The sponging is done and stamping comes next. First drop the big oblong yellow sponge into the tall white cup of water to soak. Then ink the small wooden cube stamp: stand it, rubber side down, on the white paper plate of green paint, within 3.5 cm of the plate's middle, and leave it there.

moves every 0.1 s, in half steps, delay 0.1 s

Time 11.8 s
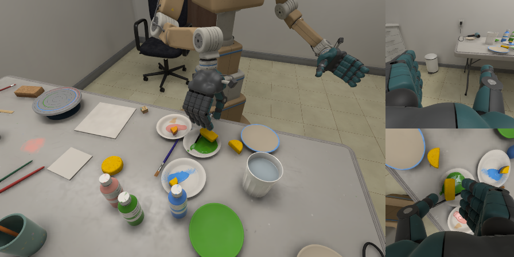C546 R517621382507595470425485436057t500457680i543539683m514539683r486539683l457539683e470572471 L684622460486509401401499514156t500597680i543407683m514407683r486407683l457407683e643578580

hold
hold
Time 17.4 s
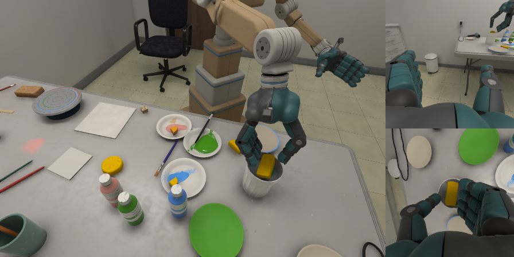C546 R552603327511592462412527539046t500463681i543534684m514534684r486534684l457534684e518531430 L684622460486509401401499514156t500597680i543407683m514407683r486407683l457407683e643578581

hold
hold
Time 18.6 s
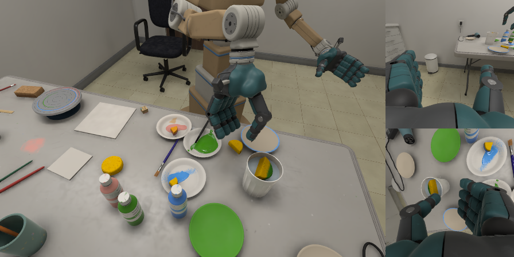C546 R529598347507592462433533567046t500462681i543535684m514535684r486535684l457535684e488556445 L684622460486509401401499514156t500597680i543407683m514407683r486407683l457407683e643578581

R406514579507548487500
R408518580507550487500
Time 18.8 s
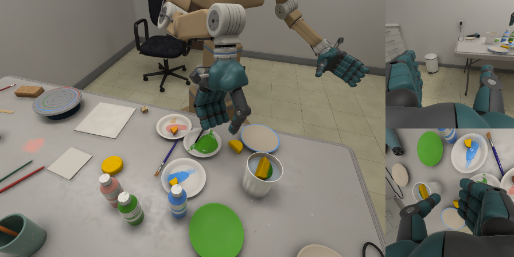C546 R519599356505593463448534578046t500462681i543535684m514535684r486535684l457535684e478559451 L684622460486509401401499514156t500597680i543407683m514407683r486407683l457407683e643578581

R409522579507550487500
R410522574507548487500
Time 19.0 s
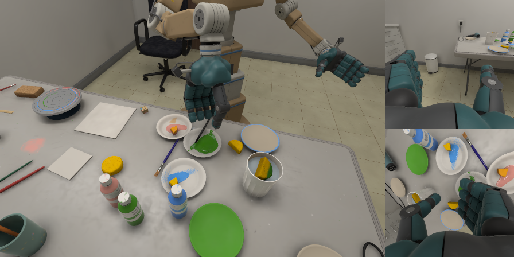C546 R510602364503593464465534587046t500462681i543535684m514535684r486535684l457535684e467561457 L684622460486509401401499514156t500597680i543407683m514407683r486407683l457407683e643578581

R410524574507550487500
R413524574504550487500
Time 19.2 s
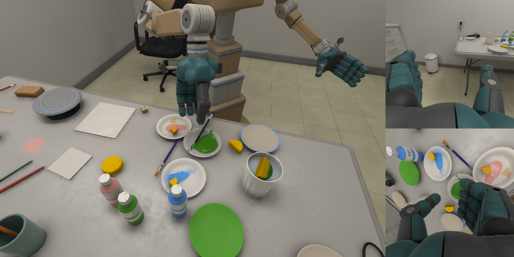C546 R500604372501594466484534593046t500462681i543535684m514535684r486535684l457535684e456560463 L684622460486509401401499514156t500597680i543407683m514407683r486407683l457407683e643578580

R413526574503550489500
R413528574503550489500
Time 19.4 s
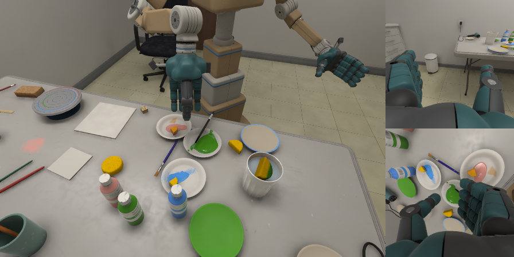C546 R491608380498594467503534594046t500462681i543535684m514535684r486535684l457535684e446557470 L684622460486509401401499514156t500597680i543407683m514407683r486407683l457407683e643578580

R415530576504550490500
R415530576504550490500
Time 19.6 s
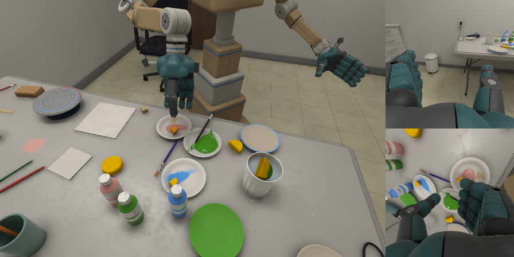C546 R482611388496595468522532592047t500462681i543535684m514535684r486535684l457535684e437553477 L684622460486509401401499514156t500597680i543407683m514407683r486407683l457407683e643578580

R413534574501548490500
R415536576501546490500
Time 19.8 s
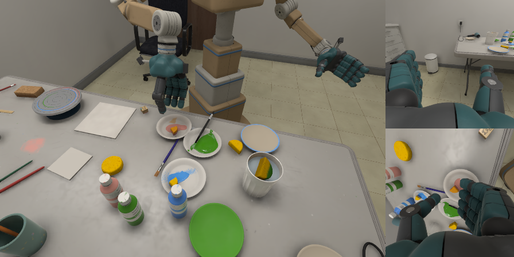C546 R472615396494595470541530586047t500462681i543535684m514535684r486535684l457535684e429547484 L684622460486509401401499514156t500597680i543407683m514407683r486407683l457407683e643578580

R416538574509544489500
R419538569518542485500
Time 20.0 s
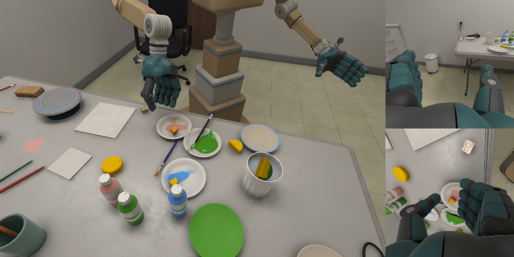C546 R463620404493596473556526579047t500462681i543535684m514535684r486535684l457535684e423540490 L684621460486509401401499514156t500597680i543407683m514407683r486407683l457407683e643578580

R423542562526538483500
R430544558528534483500
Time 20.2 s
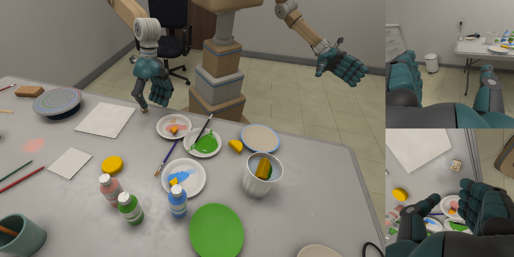C546 R455625411496598483569515571047t500462681i543535684m514535684r486535684l457535684e419535491 L684621460486509401401499514156t500597680i543407683m514407683r486407683l457407683e643578580

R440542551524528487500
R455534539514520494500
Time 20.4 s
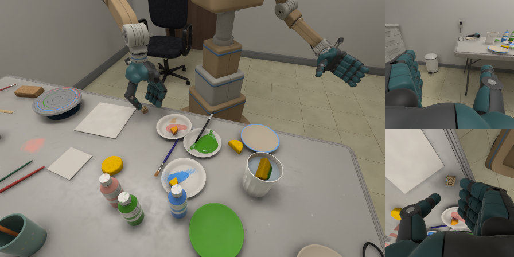C546 R448630416500600492577505564047t500462681i543535684m514535684r486535684l457535684e418533493 L684622460486509401401499514156t500597680i543407683m514407683r486407683l457407683e643578580

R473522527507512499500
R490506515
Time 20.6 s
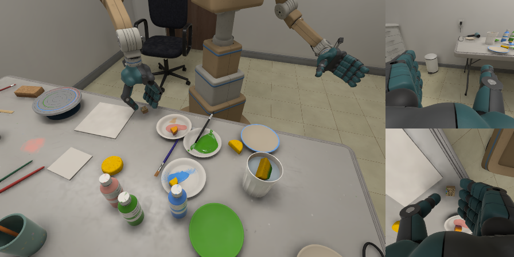C546 R445633419501600495580503560047t500462681i543535684m514535684r486535684l457535684e418534493 L684621460486509401401499514156t500597680i543407683m514407683r486407683l457407683e643578580

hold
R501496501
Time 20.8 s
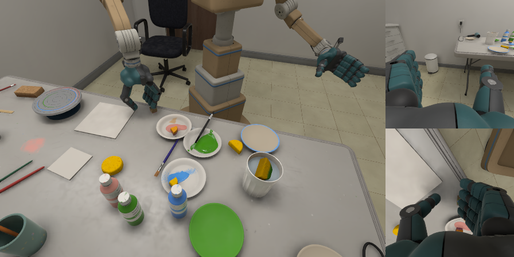C546 R444633420501600495580502559047t500462681i543535684m514535684r486535684l457535684e418534494 L684622460486509401401499514156t500597680i543407683m514407683r486407683l457407683e643578580

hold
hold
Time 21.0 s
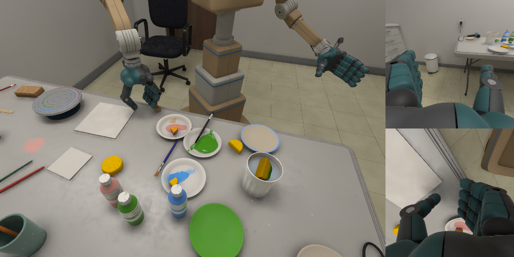C546 R444633420501600495580502559047t500462681i543535684m514535684r486535684l457535684e418534494 L684622460486509401401499514156t500597680i543407683m514407683r486407683l457407683e643578580

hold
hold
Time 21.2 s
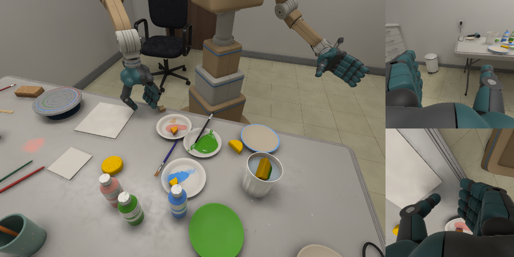C546 R444633420501600495580502560047t500462681i543535684m514535684r486535684l457535684e418534494 L684622460486509401401499514156t500597680i543407683m514407683r486407683l457407683e643578580

hold
R504474501
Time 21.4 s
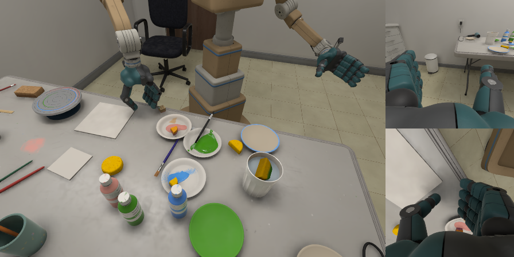C546 R444633420501600495580502560047t500462681i543535684m514535684r486535684l457535684e418534494 L684622460486509401401499514156t500597680i543407683m514407683r486407683l457407683e643578580

R513452501500502500500
R538448502
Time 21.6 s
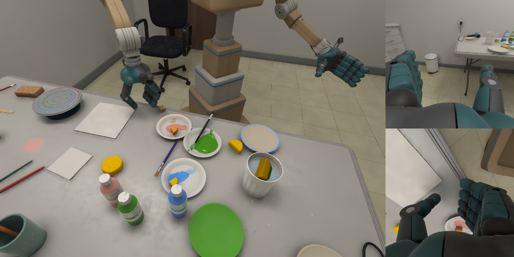C546 R445629420500600495581502559047t500462681i543535684m514535684r486535684l457535684e416529493 L684622460486509401401499514156t500597680i543407683m514407683r486407683l457407683e643578580

R565462506501504499500
R581492505500504497500
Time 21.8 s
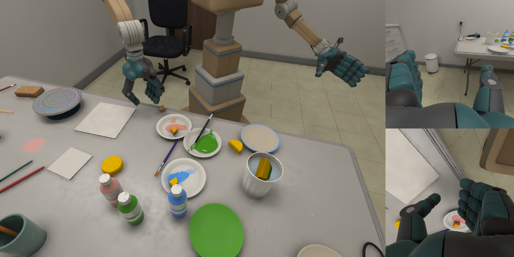C546 R452625420501600496581502558047t500462681i543535684m514535684r486535684l457535684e416528491 L684622460486509401401499514156t500597680i543407683m514407683r486407683l457407683e643578580

R576522503499504499500
R557540503500504500500
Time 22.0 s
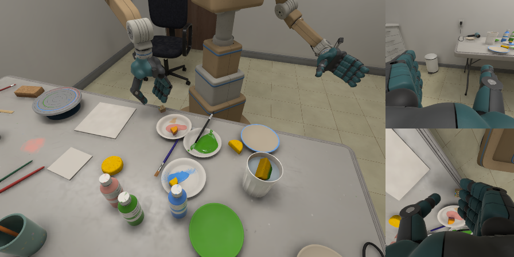C546 R461627420501600495582502557047t500462681i543535684m514535684r486535684l457535684e420538492 L684622460486509401401499514156t500597680i543407683m514407683r486407683l457407683e643578580

R535538504
R516524504
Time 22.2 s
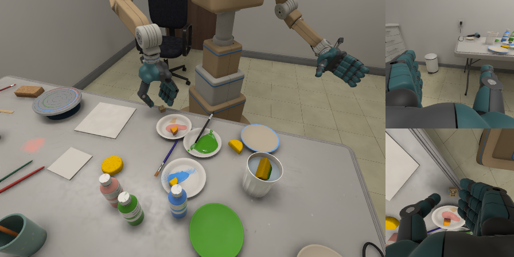C546 R465632420501600496583502556047t500462681i543535684m514535684r486535684l457535684e425547494 L684622460486509401401499514156t500597680i543407683m514407683r486407683l457407683e643578580

R504506504499500499500
hold
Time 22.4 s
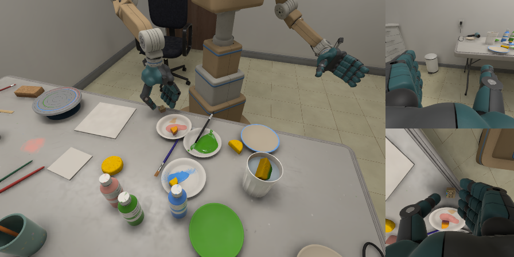C546 R465633421501600495583501556047t500462681i543535684m514535684r486535684l457535684e426548494 L684622460486509401401499514156t500597680i543407683m514407683r486407683l457407683e643578580

hold
hold
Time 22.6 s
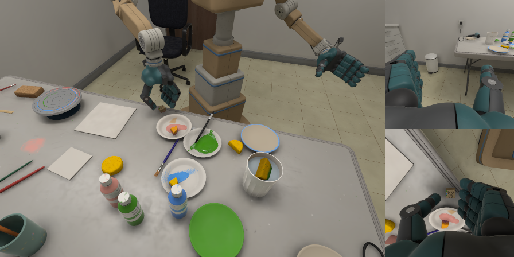C546 R465633421502600495583501556047t500462681i543535684m514535684r486535684l457535684e426548494 L684622460486509401401499514156t500597680i543407683m514407683r486407683l457407683e643578580

L501498501
hold
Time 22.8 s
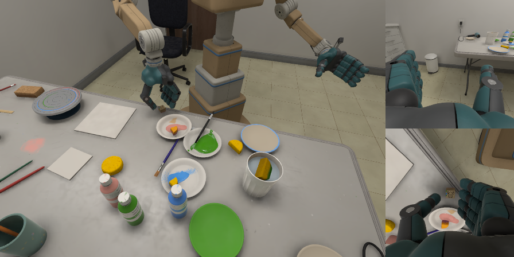C546 R465633421502600495583501556047t500462681i543535684m514535684r486535684l457535684e426548494 L684622460486509401401499514156t500597680i543407683m514407683r486407683l457407683e643578580

hold
R500502503503500500500
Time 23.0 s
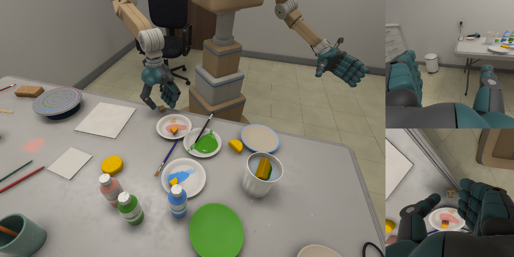C546 R465633421502600495583501556047t500462681i543535684m514535684r486535684l457535684e426548494 L684622460486509401401499514156t500597680i543407683m514407683r486407683l457407683e643578580

R500506503504500499500
R501508501504502499500
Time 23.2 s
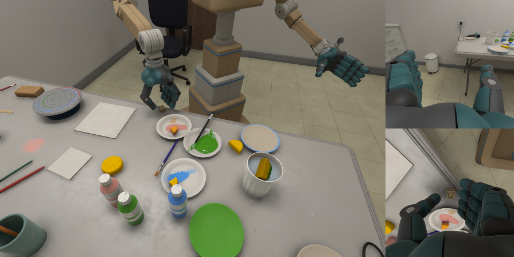C546 R465634421502600497583500556047t500462681i543535684m514535684r486535684l457535684e426549494 L684622460486509401401499514156t500597680i543407683m514407683r486407683l457407683e643578580

R499508501504502499500
R500508503503500497500
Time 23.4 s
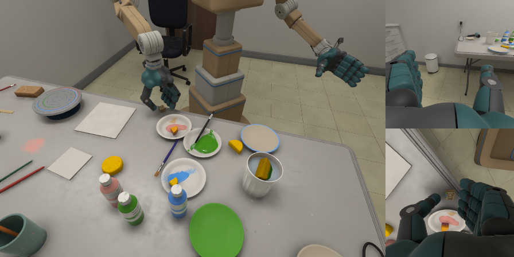C546 R465635421503600499583498555047t500462681i543535684m514535684r486535684l457535684e427550493 L684622460486509401401499514156t500597680i543407683m514407683r486407683l457407683e643578580

R500508503503500497500t500502500i500499500m500499500r500499500l500499500
R501508501t500505498i500498499m500498499r500498499l500498499
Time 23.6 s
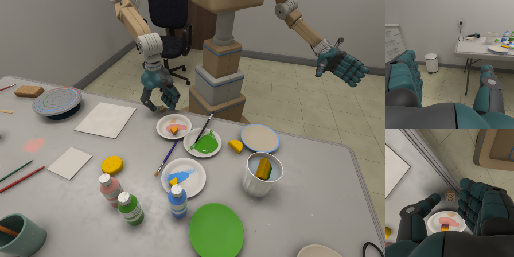C546 R465636421504600500583497555047t500462681i543535684m514535684r486535684l457535684e428550493 L684622460486509401401499514156t500597680i543407683m514407683r486407683l457407683e643578580

R501506501t500502500i500498500m500498500r500498500l500498500
R500506503t500504499
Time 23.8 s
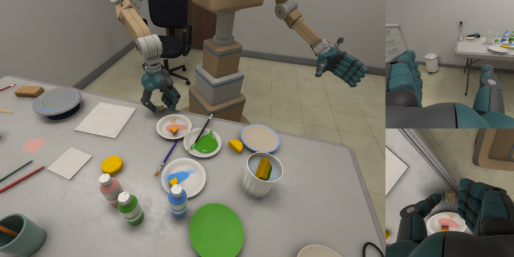C546 R465638421504600500583496555043t500465680i543533683m514533683r486533683l457533683e429552493 L684622460486509401401499514156t500597680i543407683m514407683r486407683l457407683e643578580

R500508503t500508498i500497499m500497499r500497499l500497499
R501508501t500501500i500499500m500499500r500499500l500499500
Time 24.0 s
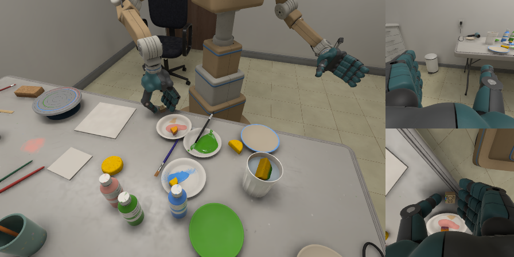C546 R465639421504600500583497555042t500466680i543533684m514533684r486533684l457533684e429552493 L684622460486509401401499514156t500597680i543407683m514407683r486407683l457407683e643578580

R501508501t500504499i500498499m500498499r500498499l500498499
R500508503t500498501i500500501m500500501r500500501l500500501
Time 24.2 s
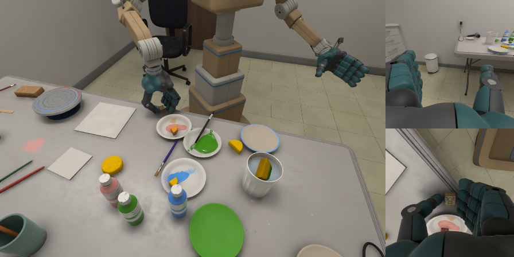C546 R465640421504600500583497555037t500469679i543532683m514532683r486532683l457532683e430553494 L684622460486509401401499514156t500597680i543407683m514407683r486407683l457407683e643578580

R500496503t500501500i500500501m500500501r500500501l500500501
Rt500504500i500499500m500499500r500499500l500499500
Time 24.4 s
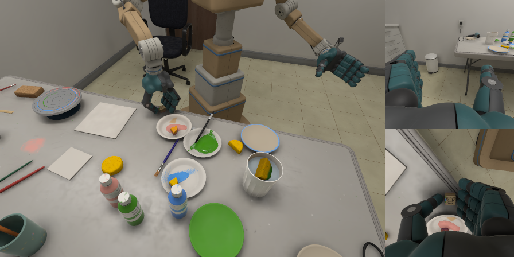C546 R465640421503600500583497555038t500468679i543532684m514532684r486532684l457532684e430553494 L684622460486509401401499514156t500597680i543407683m514407683r486407683l457407683e643578580

Rt500508498i500496499m500496499r500496499l500496499
Ri500495499m500495499r500495499l500495499
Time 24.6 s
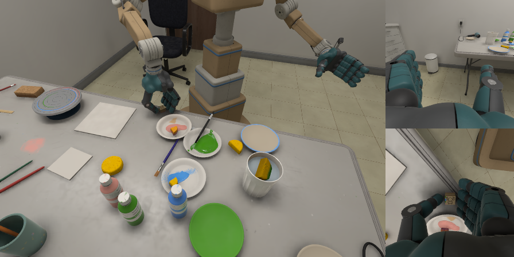C546 R465640421504600500583497555034t500471679i543531683m514531683r486531683l457531683e430553494 L684622460486509401401499514156t500597680i543407683m514407683r486407683l457407683e643578580

hold
hold
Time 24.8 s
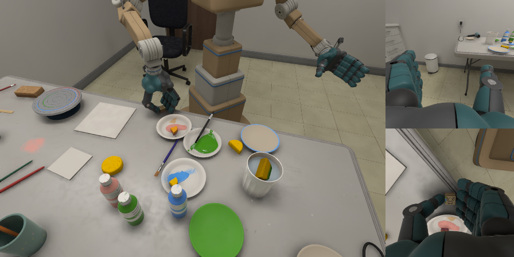C546 R465640421504600500583497555027t500475678i543528683m514528683r486528683l457528683e430553494 L684622460486509401401499514156t500597680i543407683m514407683r486407683l457407683e643578580

Rt500500503i500497501m500497501r500497501l500497501
Ri500497501m500497501r500497501l500497501
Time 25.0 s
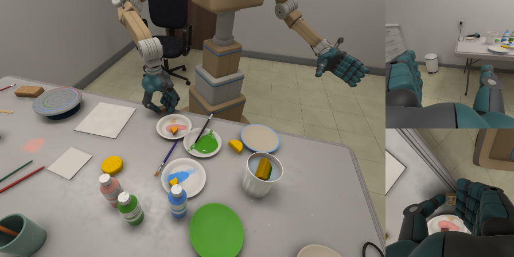C546 R465640421504600500583497555026t500475678i543527683m514527683r486527683l457527683e430553494 L684622460486509401401499514156t500597680i543407683m514407683r486407683l457407683e643578580

Rt500495502i500496500m500496500r500496500l500496500
Rt500500501i500499500m500499500r500499500l500499500
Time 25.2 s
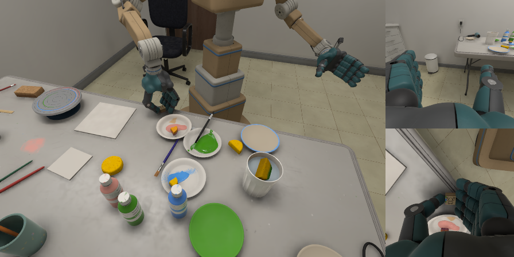C546 R465640421504600500583497555025t500474680i543525684m514525684r486525684l457525684e430553494 L684622460486509401401499514156t500597680i543407683m514407683r486407683l457407683e643578580

Rt500509497i500497499m500497499r500497499l500497499
Rt500517494i500494498m500495498r500495498l500494498
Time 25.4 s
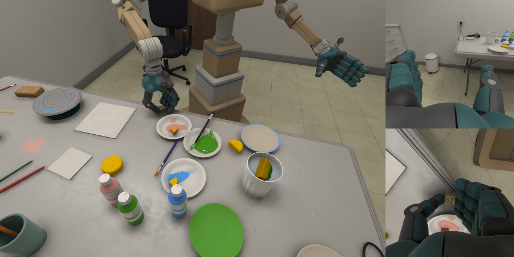C546 R465640421504600500583497555024t500474680i543524684m514524684r486524684l457524684e430553494 L684622460486509401401499514156t500597680i543407683m514407683r486407683l457407683e643578580

R501496501
Ri500493498m500493498r500493498l500493498
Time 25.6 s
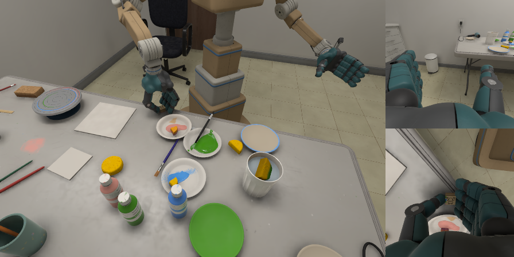C546 R465640421504600500583497555021t500477679i543524683m514524683r486524683l457524683e430553494 L684622460486509401401499514156t500597680i543407683m514407683r486407683l457407683e643578580

Rt500512496i500494498l500494498
Rt500510497m500494499r500494499
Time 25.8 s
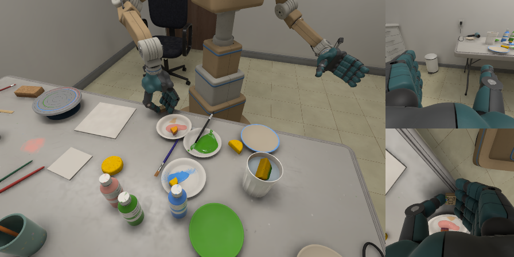C546 R465640421504600500583497555021t500477679i543524683m514524683r486524683l457524683e430553494 L684622460486509401401499514156t500597680i543407683m514407683r486407683l457407683e643578580

Rt500507498i500496499m500496499r500496499l500496499
hold
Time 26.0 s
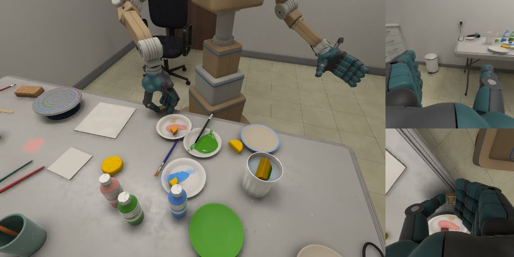C546 R465640421504600500583497555021t500477679i543524683m514524683r486524683l457524683e430553494 L684622460486509401401499514156t500597680i543407683m514407683r486407683l457407683e643578580

Rt500507498
R500496503
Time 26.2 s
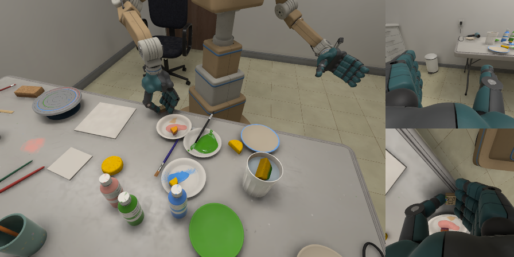C546 R465640421504600500583497555022t500477679i543524683m514524683r486524683l457524683e430553494 L684622460486509401401499514156t500597680i543407683m514407683r486407683l457407683e643578580

Rt500506498
hold
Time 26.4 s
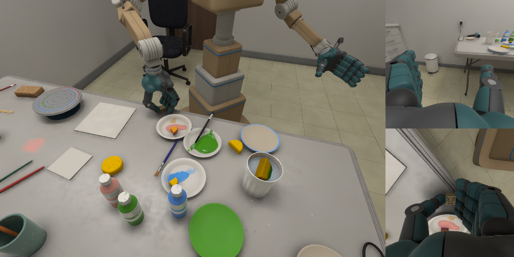C546 R465640421504600500583497555022t500477679i543524683m514524683r486524683l457524683e430553494 L684622460486509401401499514156t500597680i543407683m514407683r486407683l457407683e643578580

hold
Rm500497499r500497499
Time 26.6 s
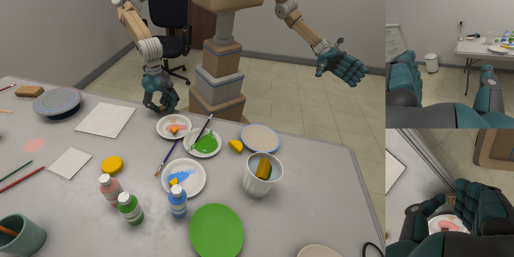C546 R465640421504600500583497555022t500476679i543524683m514524683r486524683l457524683e430553494 L684622460486509401401499514156t500597680i543407683m514407683r486407683l457407683e643578580

hold
R503496503
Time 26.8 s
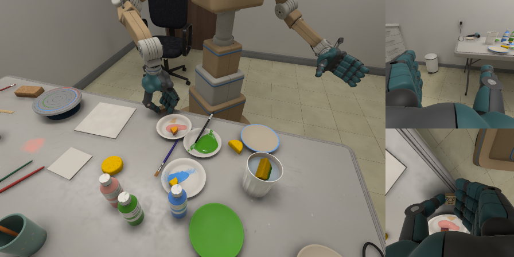C546 R465640421504600500583497555022t500476679i543524683m514524683r486524683l457524683e430553494 L684622460486509401401499514156t500597680i543407683m514407683r486407683l457407683e643578580

hold
hold
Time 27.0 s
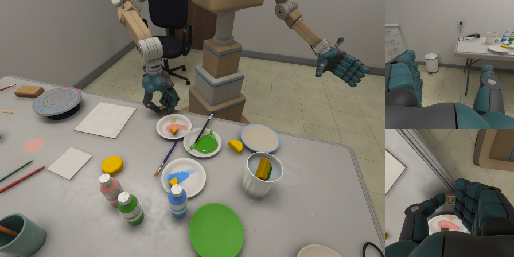C546 R465640421504600500583497555022t500476679i543524683m514524683r486524683l457524683e430553494 L684622460486509401401499514156t500597680i543407683m514407683r486407683l457407683e643578580

hold
R503472500499494501500
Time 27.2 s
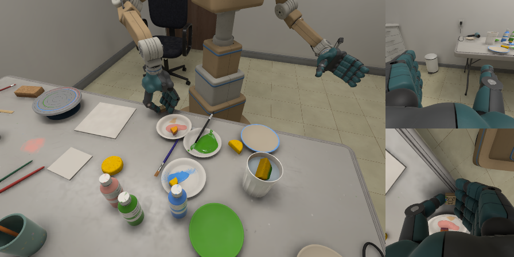C546 R465640421504600500583497555022t500476679i543524683m514524683r486524683l457524683e430553494 L684622460486509401401499514156t500597680i543407683m514407683r486407683l457407683e643578580

R509446494494484503500
R517434486486472506500t500507498
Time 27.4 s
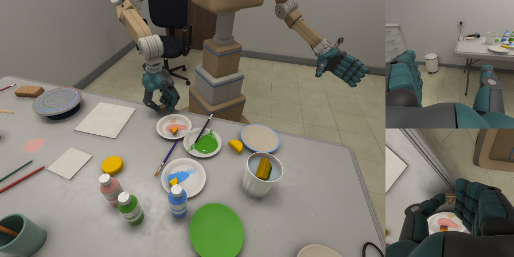C546 R466634420503600498580499560022t500476679i543524683m514524683r486524683l457524683e428550493 L684622460486509401401499514156t500597680i543407683m514407683r486407683l457407683e643578580

R526436478482460510500t500509497m500496499r500496499
R533444470477456514500t500510497i500495499m500495499r500495499l500495499
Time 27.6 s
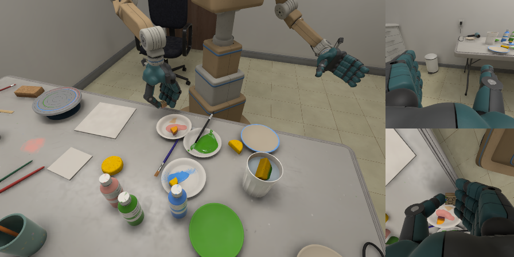C546 R469628418500600492570506571022t500476679i543524683m514524683r486524683l457524683e426547492 L684622460486509401401499514156t500597680i543407683m514407683r486407683l457407683e643578580

R538452465476454515500
R543462461479454515500
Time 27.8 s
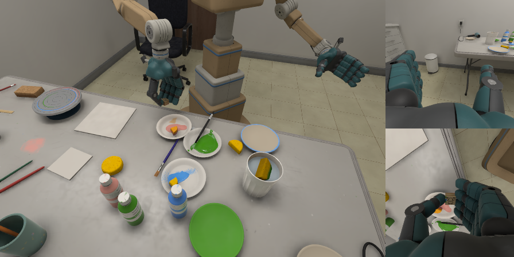C546 R473623414497598482556516581022t500477679i543524684m514524684r486524684l457524684e427548492 L684622460486509401401499514156t500597680i543407683m514407683r486407683l457407683e643578580

R546470458482452515500
R547476456489450514500
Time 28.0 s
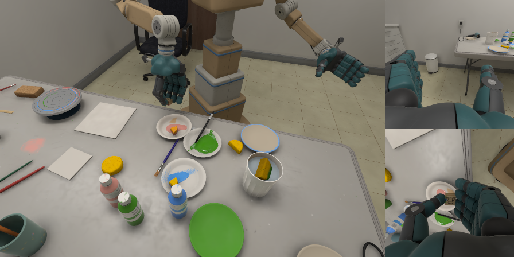C546 R478620408495597475539525588021t500477679i543524684m514524684r486524684l457524684e430552490 L684622460486509401401499514156t500597680i543407683m514407683r486407683l457407683e643578580

R546480455494448514500
R547484454497448514500t500508498m500496499r500496499
